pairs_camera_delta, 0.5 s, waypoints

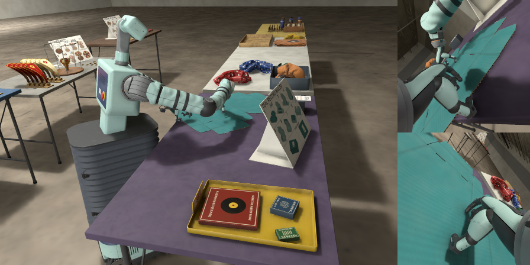R 133 -125 1858, 6 90 43, -16 -42 90, 38, tips 13 4 96, 13 74 97, 5 37 63. L -75 -73 1778, 31 84 45, -93 37 -4, 28, tips 12 -12 90, 13 -67 91, 5 -37 62. Base. Camera 698, -6 -90 -43

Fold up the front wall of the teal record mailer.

R: position x=+0 y=+6 z=+2 rotation rx=-0.1 ry=-0.2 rz=+0.1 grip=+3 thumb thumb_x=+0 thumb_y=-1 thumb_z=+1 index index_x=+0 index_y=+2 index_z=+0 middle middle_x=+0 middle_y=+1 middle_z=-1 | L: position x=+10 y=-1 z=+5 rotation rx=+0.0 ry=+0.1 rz=+0.0 grip=+1 thumb thumb_x=+1 thumb_y=+1 thumb_z=+0 index index_x=+0 index_y=+0 index_z=+0 middle middle_x=+0 middle_y=+1 middle_z=+0 | base forward=+0 left=+0 turn_left=+0.0
